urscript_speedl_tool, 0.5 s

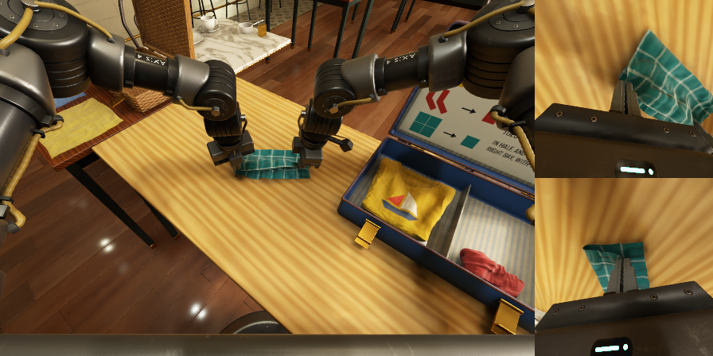R 105 513 456, -7 97 22, 0 22 -97, 2. L -93 513 447, 0 98 22, 92 -9 38, 2. Base. Head 0 52. Camera 555, 0 79 61, 100 0 0

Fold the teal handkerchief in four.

speedl(in_tool([0.002, 0.007, 0.009, -0.02, 0.00, 0.00]), a=5) # right
rq_move(255) # right
speedl(in_tool([-0.008, -0.003, 0.008, 0.01, -0.02, 0.00]), a=5) # left
rq_move(248) # left
set_base([0.000, 0.000, 0.000])
set_head([0.00, 0.00])
